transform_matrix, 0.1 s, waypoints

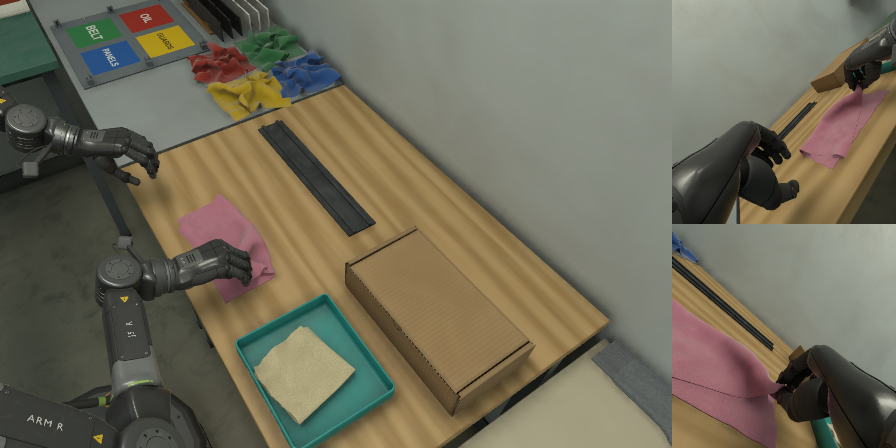R 452 -70 41, 53 -11 -84, 85 0 53, 0, tips 16 47 121, 21 57 125, 4 55 124, -13 52 122, -28 54 110. L 383 219 97, 41 -22 -88, -78 42 -47, 30, tips 15 -25 125, 21 -69 126, 4 -70 125, -13 -70 122, -28 -72 109. Base. Camera 298 -649 841, 36 55 -76, 84 -54 0
right matrix: 0.058 0.846 0.531 0.452 0.994 -0.001 -0.107 -0.070 -0.090 0.534 -0.841 0.041; gripper: 0.000; thumb: 0.016 0.047 0.121; index: 0.021 0.057 0.125; middle: 0.004 0.055 0.124; ring: -0.013 0.052 0.122; little: -0.028 0.054 0.110
left matrix: -0.470 -0.779 0.415 0.383 -0.882 0.415 -0.221 0.219 0.000 -0.470 -0.883 0.097; gripper: 0.030; thumb: 0.015 -0.025 0.125; index: 0.021 -0.069 0.126; middle: 0.004 -0.070 0.125; ring: -0.013 -0.070 0.122; little: -0.028 -0.072 0.109
base: 0.000 0.000 0.000

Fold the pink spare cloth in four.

right matrix: 0.051 0.834 0.549 0.446 0.996 0.000 -0.092 -0.068 -0.077 0.551 -0.831 0.037; thumb: 0.017 0.058 0.116; index: 0.020 0.046 0.121; middle: 0.004 0.052 0.123
left matrix: -0.460 -0.781 0.423 0.383 -0.888 0.410 -0.209 0.219 -0.010 -0.471 -0.882 0.097; ring: -0.013 -0.069 0.122
